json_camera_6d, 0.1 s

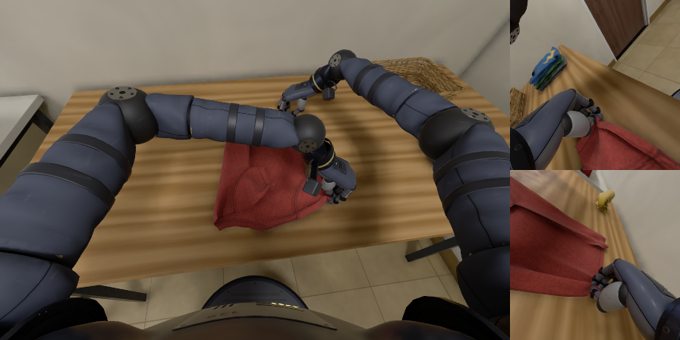R 121 -182 711, -3 57 82, -96 -25 14, 0, tips 17 50 118, 21 61 124, 4 59 123, -12 58 122, -27 61 110. L 191 69 534, -3 57 82, -99 -14 6, 0, tips 14 -59 116, 25 -55 125, 3 -51 123, -13 -50 122, -28 -51 109. Base. Head 0 55. Camera 492, 0 -57 -82
{"right": {"position": [0.121, -0.182, 0.711], "rotation": [-0.283, 0.784, -0.552, -0.959, -0.249, 0.137], "gripper": 0.000, "thumb": [0.017, 0.050, 0.118], "index": [0.021, 0.061, 0.124], "middle": [0.004, 0.059, 0.123], "ring": [-0.012, 0.058, 0.122], "little": [-0.027, 0.061, 0.110]}, "left": {"position": [0.191, 0.069, 0.534], "rotation": [-0.151, 0.808, -0.569, -0.988, -0.141, 0.063], "gripper": 0.000, "thumb": [0.014, -0.059, 0.116], "index": [0.025, -0.055, 0.125], "middle": [0.003, -0.051, 0.123], "ring": [-0.013, -0.050, 0.122], "little": [-0.028, -0.051, 0.109]}, "base": [0.000, 0.000, 0.000], "head": [-0.002, 0.960]}

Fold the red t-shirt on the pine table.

{"right": {"position": [0.120, -0.179, 0.714], "rotation": [-0.283, 0.783, -0.553, -0.959, -0.248, 0.140], "gripper": 0.000, "thumb": [0.020, 0.070, 0.106], "index": [0.020, 0.041, 0.116], "middle": [0.004, 0.052, 0.120], "ring": [-0.012, 0.056, 0.122], "little": [-0.027, 0.059, 0.110]}, "left": {"position": [0.191, 0.069, 0.535], "rotation": [-0.151, 0.808, -0.570, -0.988, -0.140, 0.063], "gripper": 0.000, "thumb": [0.019, -0.076, 0.104], "index": [0.019, -0.034, 0.115], "middle": [0.005, -0.044, 0.120], "ring": [-0.013, -0.050, 0.122], "little": [-0.028, -0.051, 0.109]}, "base": [0.000, 0.000, 0.000], "head": [-0.002, 0.957]}
